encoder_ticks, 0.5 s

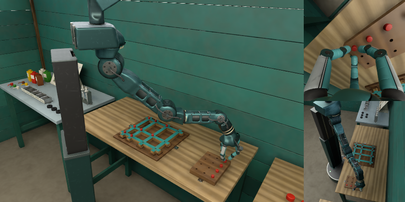R joints 22 43 48 -13 -53 -159, 617 -239 59, 0 0 -100, -78 62 0, 23, tips 0 -20 153, 17 10 153, -17 10 153. Torso joints 775. Base. Camera -144 -969 836, 36 83 -43, 92 -39 2
2300,2535,2592,1899,1450,237,23,0,-20,153,17,10,153,-17,10,153,775,0,0,2048

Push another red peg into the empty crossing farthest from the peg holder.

2297,2538,2559,1885,1479,256,12,0,-14,153,12,7,153,-12,7,153,775,0,0,2048
